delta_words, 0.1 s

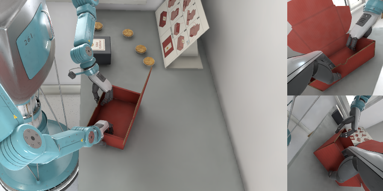R -25 1153 650, 30 95 -4, 29 -5 96, 25, tips 16 32 123, 21 72 126, 4 71 125. L -58 1128 816, -7 97 -25, -96 0 29, 2, tips 16 -38 124, 17 -54 125, 3 -55 124. Base. Camera 1956, 9 79 61, 99 -11 0

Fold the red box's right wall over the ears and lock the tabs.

R down 1 away 3 tipnear 2 tipright 2 open 7t500494500i500504500m500504500 L up 6 tipaway 0 open 7t500505500i500495500m500495500 B500500500
